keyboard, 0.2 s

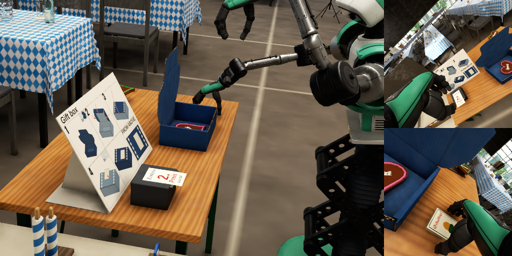R 124 792 1982, 0 100 -1, -96 0 28, 86, tips 15 -4 124, 21 97 126, 4 97 125, -13 98 122, -27 95 107. L 141 330 1401, 0 100 -1, 98 -1 -19, 31, tips 15 -24 124, 21 -71 126, 4 -70 125, -12 -71 122, -27 -73 109. Base. Camera 811, 3 40 91, 100 -8 0

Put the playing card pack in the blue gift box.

R> f1
